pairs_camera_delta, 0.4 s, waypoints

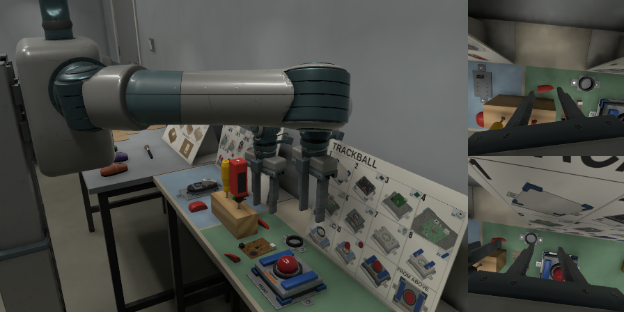R 204 146 1061, 3 93 36, 45 31 -84, 60. L 94 150 1228, 2 93 36, 64 27 -72, 59. Base. Camera 656, -3 -93 -36

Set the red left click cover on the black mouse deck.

R: position x=-1 y=-1 z=+2 rotation rx=-0.1 ry=+0.0 rz=+0.0 | L: position x=+1 y=+55 z=+23 rotation rx=-0.1 ry=+0.2 rz=-0.4 | base forward=+0 left=+0 turn_left=+0.0
